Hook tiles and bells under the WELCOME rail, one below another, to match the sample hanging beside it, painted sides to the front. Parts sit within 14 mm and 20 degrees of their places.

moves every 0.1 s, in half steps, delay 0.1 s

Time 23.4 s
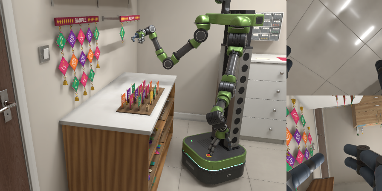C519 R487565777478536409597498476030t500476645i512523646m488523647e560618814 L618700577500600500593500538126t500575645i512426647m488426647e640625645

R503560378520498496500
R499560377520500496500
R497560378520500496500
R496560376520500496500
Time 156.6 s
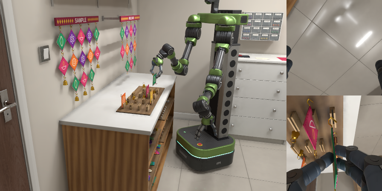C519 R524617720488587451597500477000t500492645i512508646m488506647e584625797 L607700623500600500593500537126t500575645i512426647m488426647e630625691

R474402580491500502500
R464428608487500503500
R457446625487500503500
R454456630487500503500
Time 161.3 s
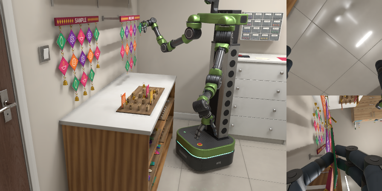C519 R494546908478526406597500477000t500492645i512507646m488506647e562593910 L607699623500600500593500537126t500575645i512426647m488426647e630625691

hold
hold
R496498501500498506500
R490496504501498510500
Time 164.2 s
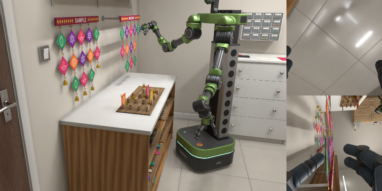C519 R501555920477526406597504478030t500476645i512523646m488523647e570598913 L607699623500600500593500537126t500575645i512426647m488426647e630625691

R600540416510498496500
R571544396513498497500
R537546381513500497500
R509544370515500495500
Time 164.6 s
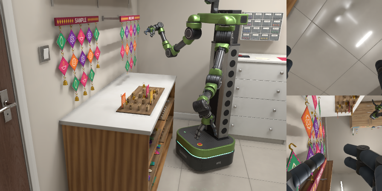C519 R516562906478532408597504478030t500476645i512523646m488523647e576611906 L607699623500600500593500537126t500575645i512426647m488426647e630625691

R493544366515498495500
R487542366515498495500
R485542367513500497500
R485542367513500497500
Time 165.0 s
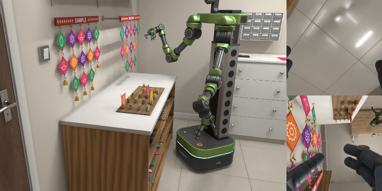C519 R514569884479540411598503478030t500476645i512523646m488523647e574621893 L607700623500600500593500537126t500575645i512426647m488426647e630625691

R485542367513500497500
R485540367515500495500
R484540368515500495500
R485540367513500497500
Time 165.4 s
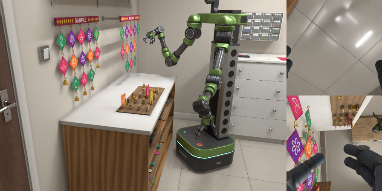C519 R511577862480548414598502478030t500476645i512523646m488523647e572627879 L607700623500600500593500537126t500575645i512426647m488426647e630625691

R485542367513500497500
R488542367513500497500
R491542368513502497500
R494542368514502498500
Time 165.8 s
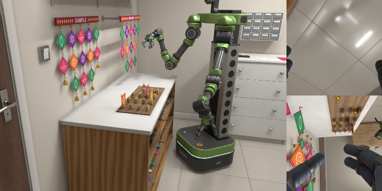C519 R508584840481555418598502478030t500476645i512523646m488523647e571632864 L607700623500600500593500537126t500575645i512426647m488426647e630625691

R497540368514502498500
R497540368515500495500
R499540368515500495500
R501540367513500497500
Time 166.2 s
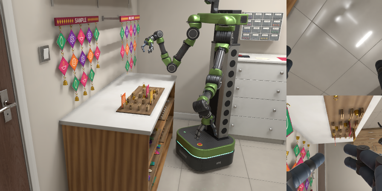C519 R507591817482562423598501478030t500476645i512523646m488523647e573635850 L607700623500600500593500537126t500575645i512426647m488426647e630625691

R507542367513500497500
R507542367513500497500
R508540369513502497500
R508540369513502497500
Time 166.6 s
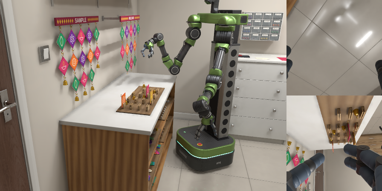C519 R508599795483568429598501478030t500476645i512523646m488523647e576636837 L607700623500600500593500537126t500575645i512426647m488426647e630625691

R509540367513502497500
R509542367513500497500
R508540366513500497500
R508540369513500497500
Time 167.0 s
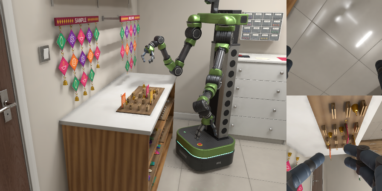C519 R509606772484574434597500477030t500476645i512523646m488523647e579635826 L607700623500600500593500537126t500575645i512426647m488426647e630625691

R508540369513500497500
R508540369513500497500
R509540367513500497500
R509540367513502497500
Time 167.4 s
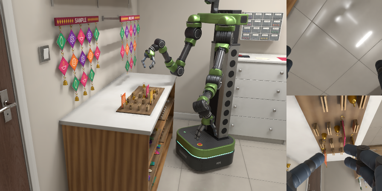C519 R509613750486579441597500478030t500476645i512523646m488523647e580632815 L607700623500600500593500537126t500575645i512426647m488426647e630625691

R509540367511502498500
R507546380511500498500
R507558401511500498500
R505564432511500498500
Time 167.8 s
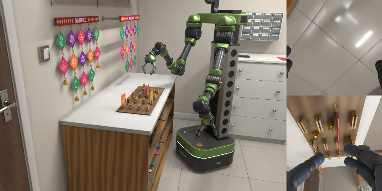C519 R511621728488584447597500477030t500476645i512523646m488523647e580627804 L607700623500600500593500537126t500575645i512426647m488426647e630625691

R504560462509500498500
R503544485
hold
hold
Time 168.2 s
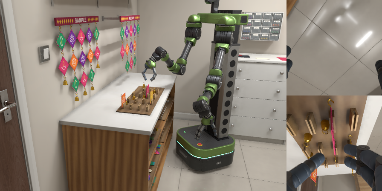C519 R511630721489587451597500477030t500476645i512523646m488523647e581627802 L607700623500600500593500537126t500575645i512426647m488426647e630625691

hold
hold
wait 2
R498498507
hold
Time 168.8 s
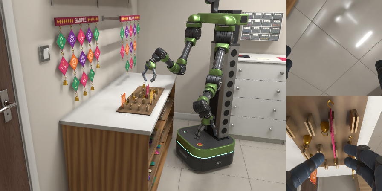C519 R511631721489586451597500477030t500476645i512523646m488523647e581627802 L607700623500600500593500537126t500575645i512426647m488426647e630625691

hold
hold
hold
R503510503t500504500i500495500m500494500
R501522504
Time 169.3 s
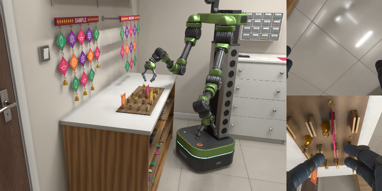C519 R511631722489586451597500477028t500477645i512522646m488522647e581627803 L607700623500600500593500537126t500575645i512426647m488426647e630625691

R501540504t500504500
R500550503t500504500i500495500m500494499
R501556502t500504500i500495500m500494499
R503558503t500504500i500495500m500494500
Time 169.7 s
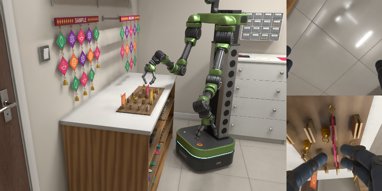C519 R511639722489587451597500477016t500482645i512516647m488515646e583629805 L607700623500600500593500537126t500575645i512426647m488426647e630625691

R503550503t500504500i500495500m500495500
R501542504t500504500i500495500m500496500
R501526504t500504500i500495500m500495500
Rt500504500i500495500m500495500
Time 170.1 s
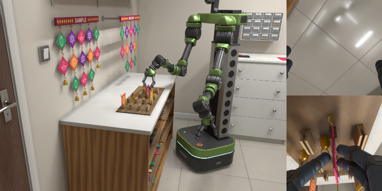C519 R511647722489587451597500477006t500487645i512511647m488509647e585631807 L607700623500600500593500537126t500575645i512426647m488426647e630625691

Rt500504500i500495500m500495500
Rt500504500i500495500
Rt500501500i500499500m500499500
R501496502t500504498i500497498m500496498
R501484502t500509495i500493496m500492496
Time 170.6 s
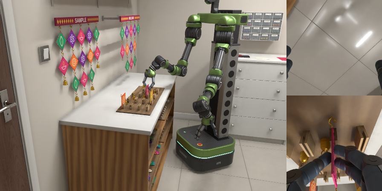C519 R511647722489586451597500477000t500489646i512507647m488506647e585631808 L607700623500600500593500537126t500575645i512426647m488426647e630625691

R501464502t500512494i500491495m500490495
R501432502i500492496
R501404502
R500382503
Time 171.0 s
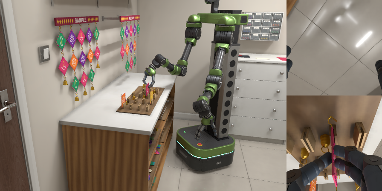C519 R511640722489586451597500477000t500491644i512506646m488505646e583629805 L607700623500600500593500537126t500575645i512426647m488426647e630625691

R501366504i500492497m500490496
R500360516
R501364531
R502390567496500501500
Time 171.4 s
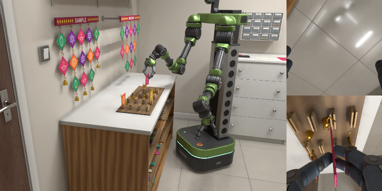C519 R511619723489586451597500477000t500491644i512506646m488505646e577623799 L607700623500600500593500537126t500575645i512426647m488426647e630625691

R503420601489500502500
R502450631484500503500
R501468642483500504500
R502478646484500503500
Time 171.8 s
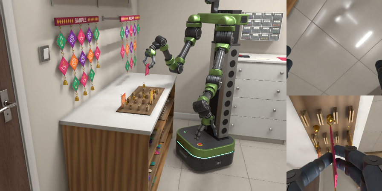C519 R511605739487583446597500477000t500491644i512506646m488505646e575626806 L607700623500600500593500537126t500575645i512426647m488426647e630625691

R502482646484500503500
R502484646484500503500
R502484646484500503500
R502484649484500503500
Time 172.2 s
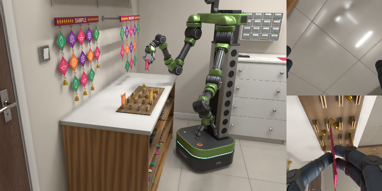C519 R511602763485577438597500477000t500491644i512506646m488505646e575632821 L607700623500600500593500537126t500575645i512426647m488426647e630625691

R502482649485500505500
R501482648485500505500
R502482646484500503500
R502482646484498503500
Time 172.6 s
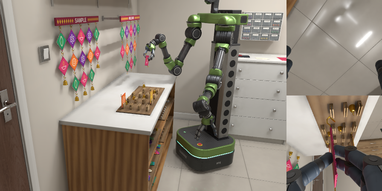C519 R511599787483571431597500477000t500491644i512506646m488505646e577636835 L607700623500600500593500537126t500575645i512426647m488426647e630625691

R502482646484500503500
R501482648484500503500
R502482646484500503500
R502482646484500503500
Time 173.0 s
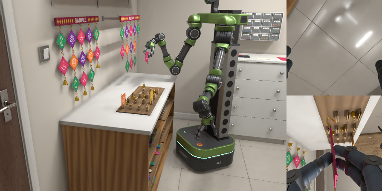C519 R511596811482564425597500477000t500491644i512506646m488505646e578637849 L607700623500600500593500537126t500575645i512426647m488426647e630625691

R502484646485500505500
R502482646485500505500
R502484646484500503500
R502482646484500503500
